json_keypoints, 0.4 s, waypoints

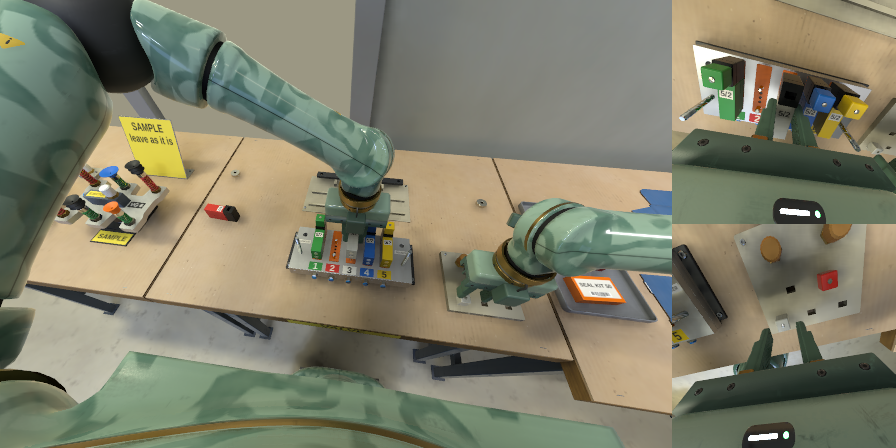R 330 -238 64, 0 0 -100, -6 -100 0, 34. L 417 4 85, 0 1 -100, 0 -100 -1, 21. Base. Camera 157 9 496, 57 7 -82, 13 -99 0
{"right": {"points": [329.8, -238.0, 183.9, 331.4, -211.3, 63.9, 328.4, -265.0, 63.9]}, "left": {"points": [417.2, 3.6, 205.2, 417.0, -16.2, 85.0, 417.2, 25.1, 85.3]}, "base": [0.0, 0.0, 0.000]}

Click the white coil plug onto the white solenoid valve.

{"right": {"points": [329.8, -236.8, 153.6, 329.7, -210.1, 33.6, 330.0, -263.9, 33.6]}, "left": {"points": [417.0, 3.5, 187.6, 417.1, -5.7, 67.6, 417.2, 14.6, 67.7]}, "base": [0.1, 0.1, 0.000]}
